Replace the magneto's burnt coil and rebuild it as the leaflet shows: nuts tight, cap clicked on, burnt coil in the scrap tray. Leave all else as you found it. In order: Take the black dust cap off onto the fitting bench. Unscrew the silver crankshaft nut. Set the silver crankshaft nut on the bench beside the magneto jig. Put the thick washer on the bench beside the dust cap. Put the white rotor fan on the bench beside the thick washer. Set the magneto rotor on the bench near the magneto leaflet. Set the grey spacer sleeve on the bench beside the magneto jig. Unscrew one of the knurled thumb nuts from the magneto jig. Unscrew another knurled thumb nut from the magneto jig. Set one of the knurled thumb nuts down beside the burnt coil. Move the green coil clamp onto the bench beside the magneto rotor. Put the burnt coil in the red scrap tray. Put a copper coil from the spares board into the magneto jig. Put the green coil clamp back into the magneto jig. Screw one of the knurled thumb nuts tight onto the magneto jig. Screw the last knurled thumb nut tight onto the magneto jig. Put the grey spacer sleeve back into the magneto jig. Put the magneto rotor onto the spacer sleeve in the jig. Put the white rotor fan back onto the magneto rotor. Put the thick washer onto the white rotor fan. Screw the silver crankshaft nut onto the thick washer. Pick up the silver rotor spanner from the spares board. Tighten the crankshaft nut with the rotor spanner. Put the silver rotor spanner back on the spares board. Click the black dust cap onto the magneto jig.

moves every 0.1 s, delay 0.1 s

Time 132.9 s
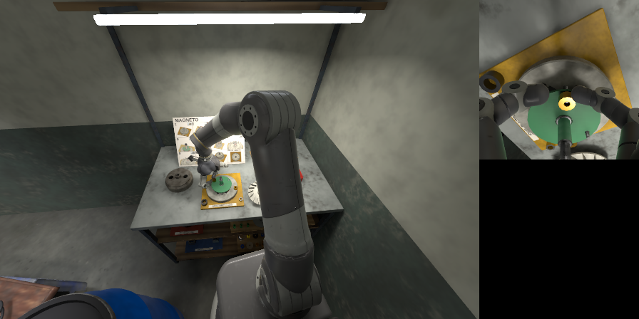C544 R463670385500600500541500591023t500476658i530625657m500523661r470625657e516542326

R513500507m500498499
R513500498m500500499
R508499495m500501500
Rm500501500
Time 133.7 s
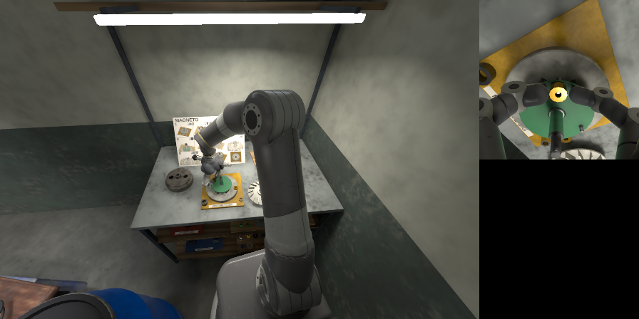C544 R466670386500600500541500591023t500476658i530625657m500522660r470625657e517542326

R493500512
R501500512
R509500503
R514500493
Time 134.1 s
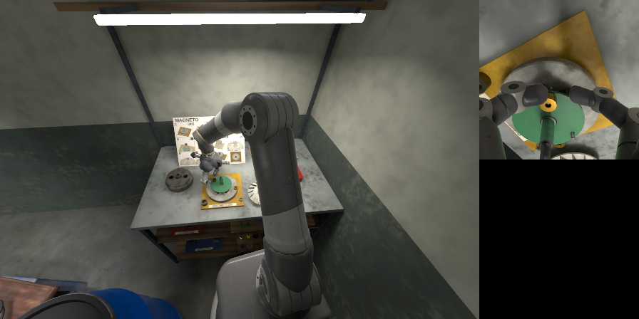C544 R465670389500600500541500591024t500474658i530625657m500522660r470625657e517543327

R523500492
R525500495t500503499
R511501489t500506499e508493492
R494501480t500507498e502494491
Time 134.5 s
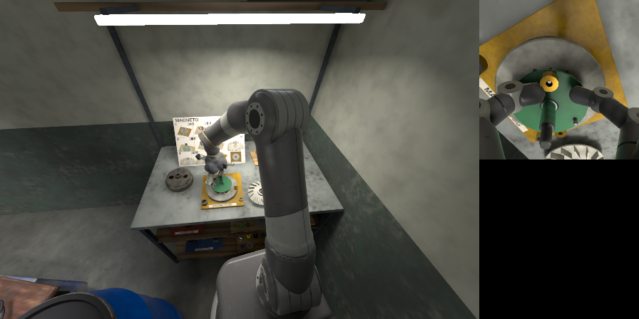C544 R472671385500600500542500591024t500474658i530625657m500522660r470625657e520540324

R486499488t500503499
R483499504t500501500
R480501508t500499500
R480501505m500497499
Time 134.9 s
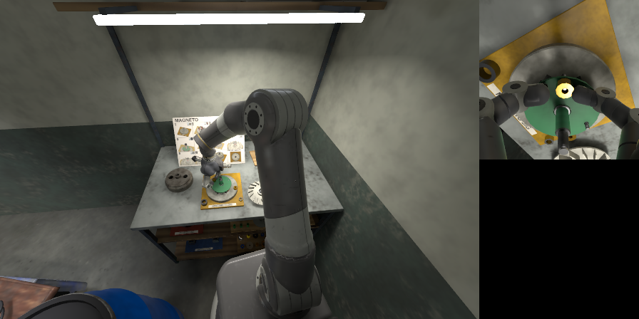C544 R465670384500600500542500591024t500477658i530625657m500525661r470625657e517541324

R492499512m500496499
R507499522
R515500512m500499500
R517501496
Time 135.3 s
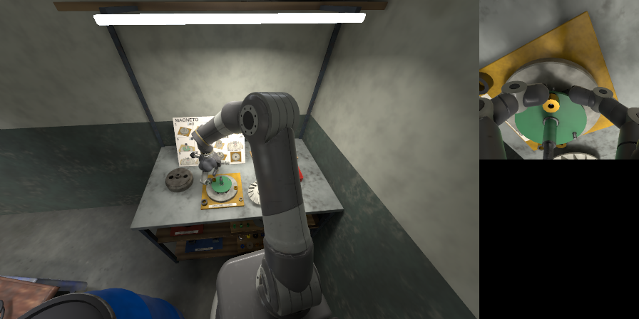C544 R465670389500600500541500591023t500475658i530625657m500521660r470625657e517543327

R523501491
R526501495m500501500
R512500489t500505499
R494500480
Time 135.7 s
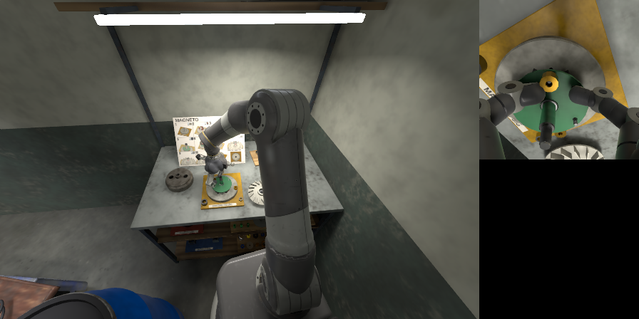C544 R472670385500600500542500591024t500474658i530625657m500522660r470625657e520540323

R485499488
R483500504t500501500
R480500508t500499500
R479500505t500499500m500497499
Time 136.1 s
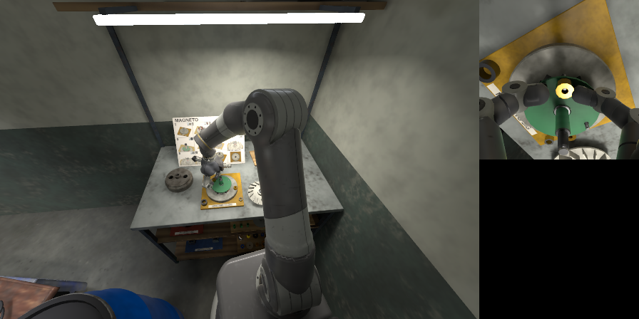C544 R465670384500600500542500591025t500476658i530625657m500525661r470625657e517541324

R492500513m500496499
R508500522m500497499
R516500512m500499500
R517500495
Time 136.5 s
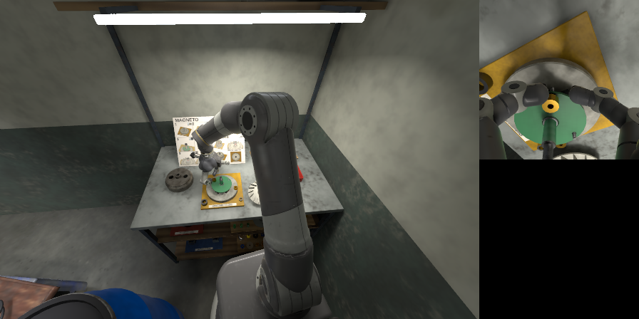C544 R465670389500600500541500591024t500475658i530625657m500522660r470625657e517543327

R523500491
R525500496t500503499
R511500489t500505498e508493492
R494500480t500506498
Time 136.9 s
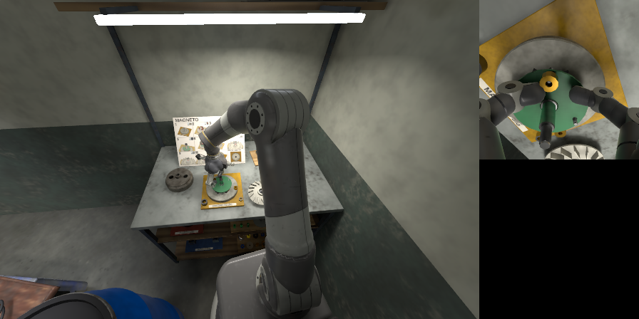C544 R472670385500600500542500591024t500474658i530625657m500522660r470625657e520540324

R485500488t500503499
R483500504t500501500
R480501508t500499500
R479501505t500499500
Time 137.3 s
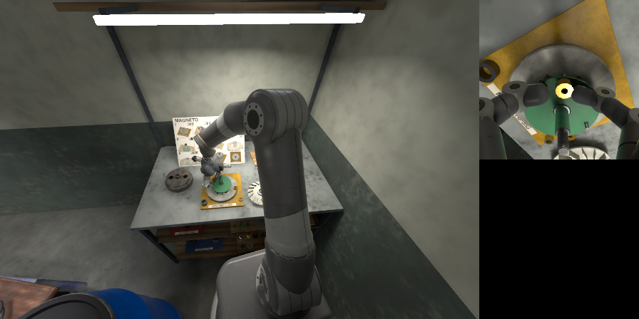C544 R465670384500600500542500591025t500476658i530625657m500524661r470625657e517541324

R492499512
R508500521
R515500512
R517500496
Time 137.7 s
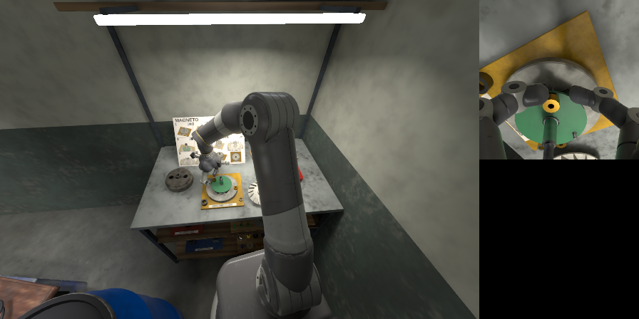C544 R465670389500600500541500591024t500474658i530625657m500522660r470625657e517543327

R523500492
R525500496t500503499
R512500496t500506499
R496500492t500506498
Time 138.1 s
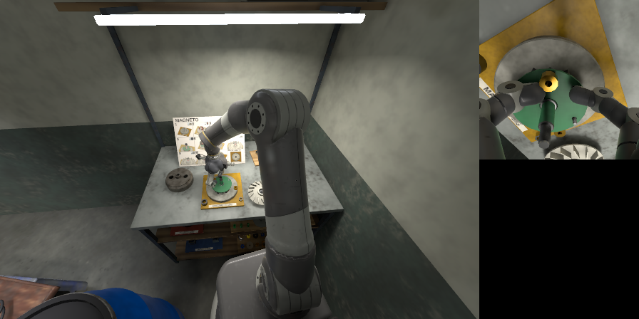C544 R472670386500600500542500591025t500474658i530625657m500522660r470625657e520540324

R487500494t500505499
R486500501t500502499
R492500503t500499500
hold
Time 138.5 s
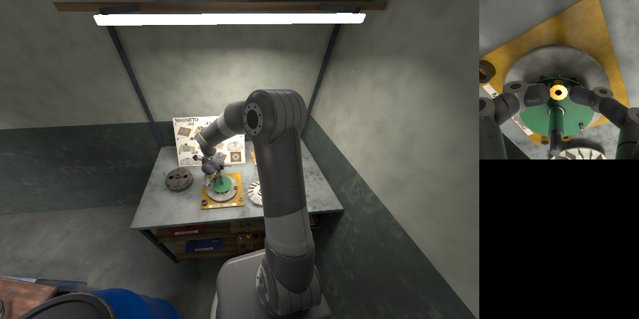C544 R468670385500600500541500591021t500477658i530625657m500522660r470625657e518541325

R500500500
hold
hold
hold
Rt500505500m500495500
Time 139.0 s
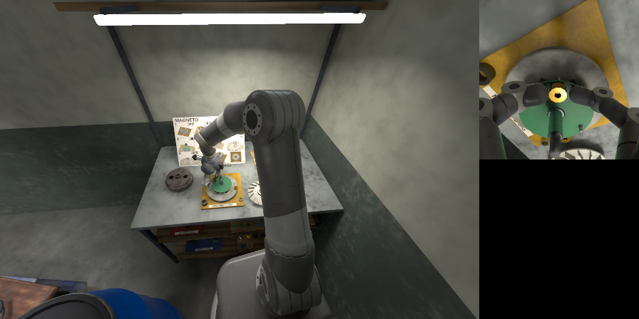C544 R467670386500600500541500591023t500476658i530625657m500522660r470625657e518541325

hold
Rm500495500
Rt500499500m500499500
Rt500502498i500498502m500494497r500498502
Rt500505496i500493506m500490494r500494505
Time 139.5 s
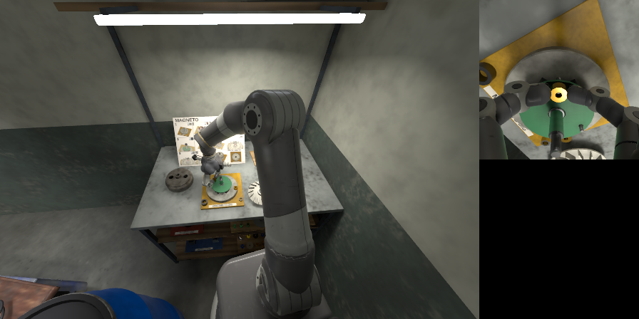C544 R467670386500600500541500591017t500478658i530625657m500519661r470625657e518541325

Rt500508495m500487492r500493506
Ri500492506m500488493r500492506
R500500500500511500500t500508497i500492506m500487494r500492506
R501499500500531500500i500492506r500492506
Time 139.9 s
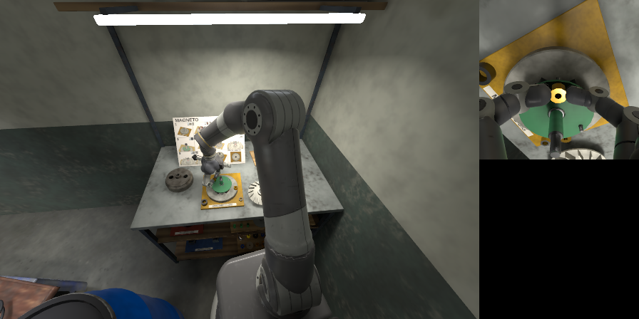C544 R467670386500600500544500590014t500479657i530617664m500517659r470617664e517541325

R501498500500532500500i500492505r500492505
R500499500500516500500i500492505r500492505
R500500500500493500500i500492505r500492505e505501502
R499500500500470500500i500492505r500492505
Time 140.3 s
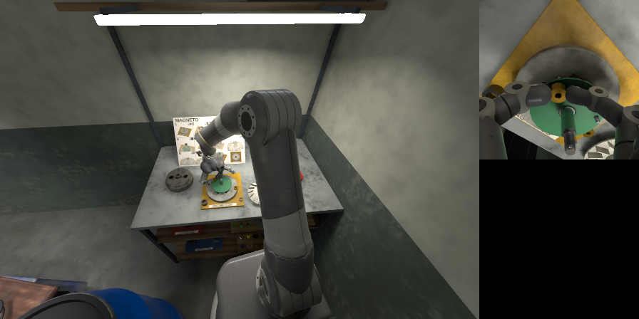C544 R467670386500600500570500571014t500479657i530607670m500517660r470607670e516541324

R500499500500466500500i500492505r500492504
R500499500500480500500
R500500500500486500500
R500500500500478500500i500499500r500496502
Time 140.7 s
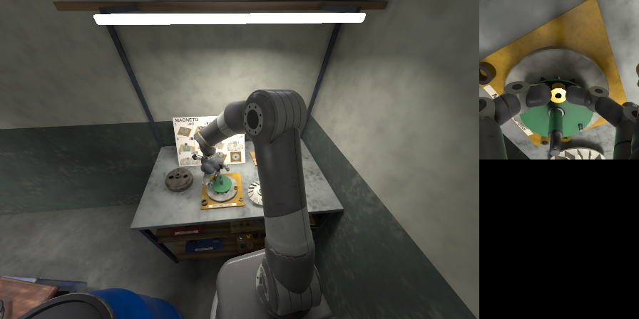C544 R467670386500600500537500593014t500479657i530599675m500517660r470598675e519541325

R500500500500471500500
R500499500500468500500
R500497500500470500500i500498501
R500494500500475500500
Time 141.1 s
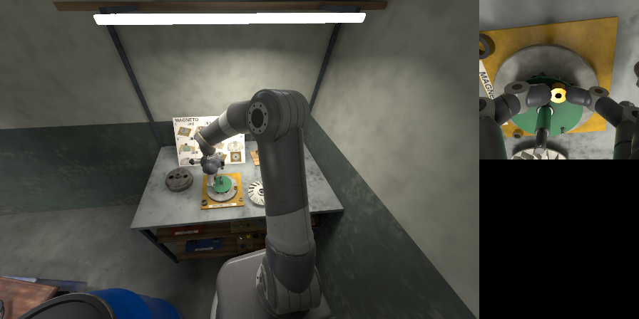C544 R467669386500600500493500600014t500479657i530598675m500517660r470595676e521542327

R496490495500481500500
R490487486500487500500
R485493478500490500500e499495493
R482507474500489500500
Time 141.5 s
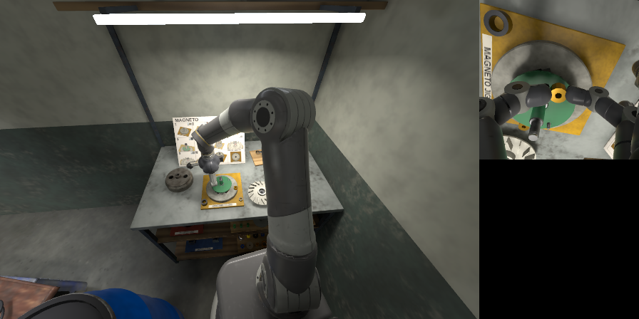C544 R464665381500600500467499594014t500479657i530596676m500517660r470595676e522540324

R485520479499491500500
R492527490
R499525498
R501518500500500500500
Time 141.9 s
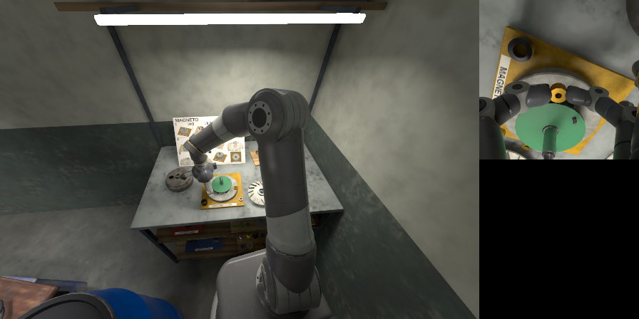C544 R459674374500600500457500591014t500479657i530596676m500517660r470595676e519543328

R500510499
hold
hold
hold
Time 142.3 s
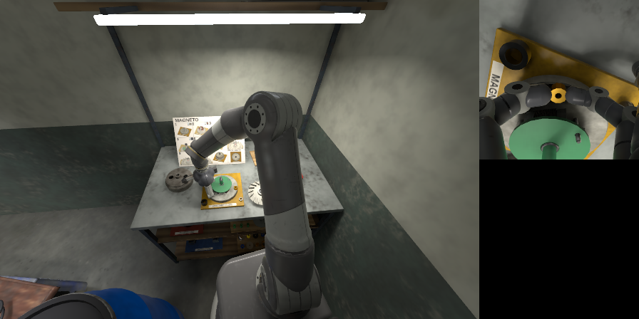C544 R459678374500600500457500590014t500479657i530596676m500517659r470595676e518544329

Rt500504498m500493497
R500499501t500501500m500499500
Rt500498500m500501500
R500499500t500497500m500502500
R500498500t500496500m500503500
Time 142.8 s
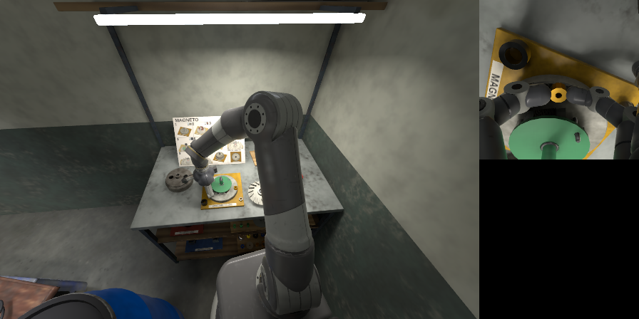C544 R459678374500600500457500590017t500478657i530596676m500519660r470595676e518544329

R500495500t500493500i500508496m500508500r500508496
R500486500i500516490r500517491
R501475500501500500500t500496500i500521487r500519489
R501462500i500519487m500502500r500516489
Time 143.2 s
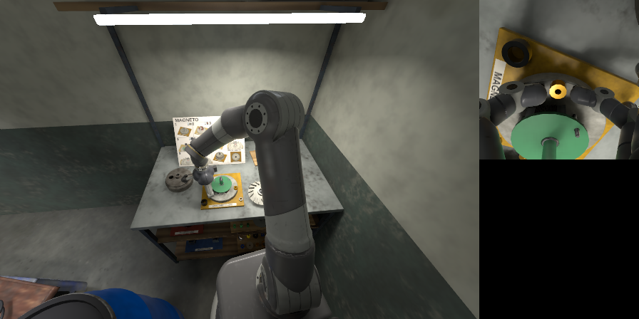C544 R459673374500600500457500590030t500472657i530606671m500525660r470606671e520541325

R502454500501501501500i500514490r500512491
R513457505501505501500i500508493r500511491
R526467509500509500500t500500501
R535483513499512500500i500502498r500505496
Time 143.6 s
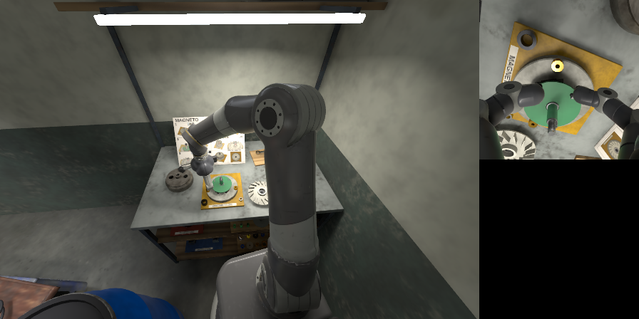C544 R463655376499600503462497593032t500471657i530622659m500526660r470621660e525534313

R536496513499513500500i500502498
R527502510499510499500e509500500
R514501505500506499500e506500502
R505501502e502500500
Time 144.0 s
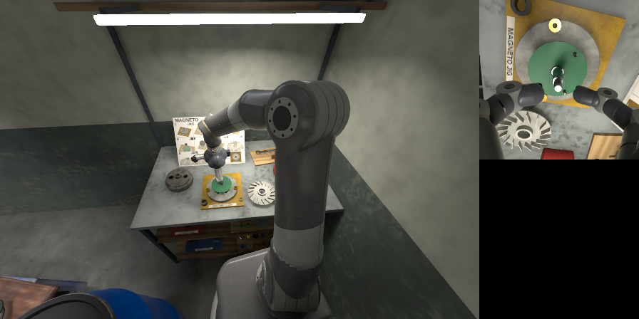C544 R476652380499600502478498597032t500471658i530624657m500526660r470625657e528533312

R502500501
hold
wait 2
Rt500493508i500495504m500508507r500495504
Rt500475518i500485512m500527517r500486511
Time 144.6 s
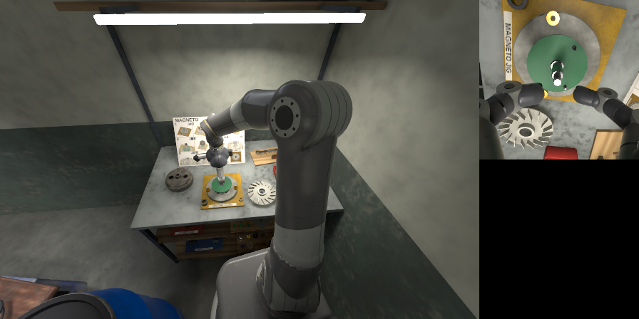C544 R477652381500600502479498598032t500471658i530624657m500527660r470625657e528533312

Rt500452520i500474518m500550519r500475517
Rt500449512i500471517m500555510r500471516
Rt500461503m500538502r500478512
Rt500477497i500488505
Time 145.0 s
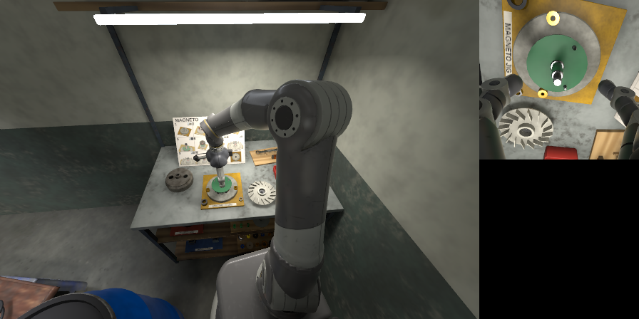C544 R477652381500600502479498598131t500425679i530598675m500579680r470598675e528533312

Rt500488497m500506499r500496502
hold
R500501500t500502499i500494501m500496500r500495500
R500505500t500511500i500487501m500488500r500488500
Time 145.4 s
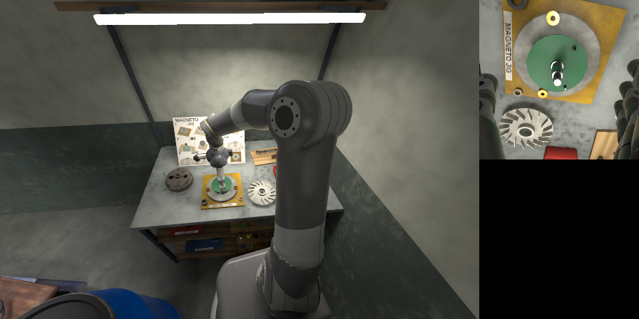C544 R477652381500600502479498598152t500408676i530591678m500590678r470591678e528533312

R500511500t500511500i500488500
R500521500t500510499i500489499m500490499r500489499
R500529499t500508499i500491499m500491499r500490499
R500529499t500507500i500496500m500496500r500496500
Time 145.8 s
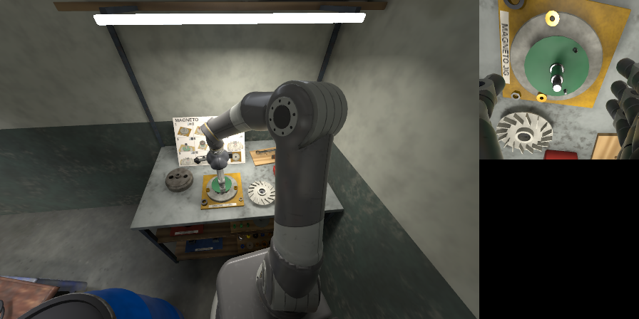C544 R477660381500600502479498598132t500421676i530575678m500576678r470576678e528535317

R500524500t500505500i500497500m500496500r500496500
R501517500t500499501i500497501r500497501
R501511499t500498499i500498500r500498500
R500505499t500501499i500499500m500499500
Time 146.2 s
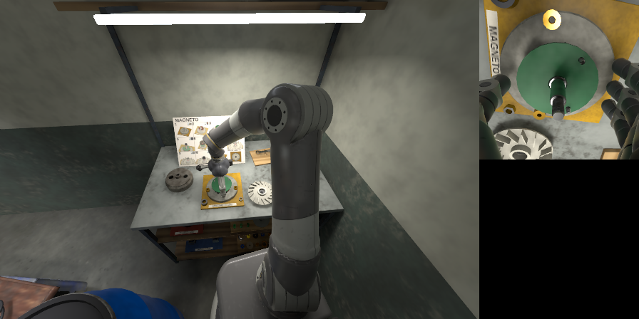C544 R477669381500600502479498598123t500425677i530572678m500572678r470572678e527537321

Rt500506500i500497500m500496500r500497500
Rt500503500i500501500m500499500r500500499
Rt500505501i500498500m500497500r500497500
Rt500503500i500496500m500496500r500497500
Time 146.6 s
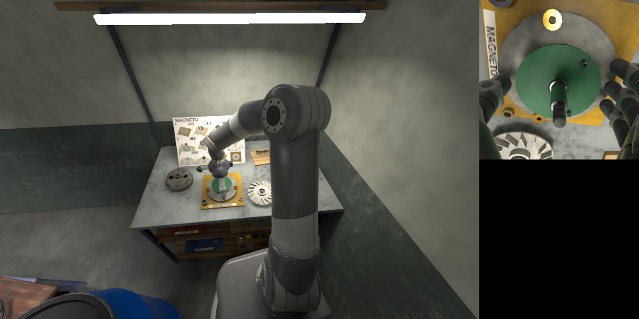C544 R477670381500600502479498598118t500428676i530570678m500569678r470569678e527538321

Rt500504500m500495500r500494500
Ri500495500m500495500
Rt500503499i500495500m500495500r500495500
Ri500495500m500495500r500495500
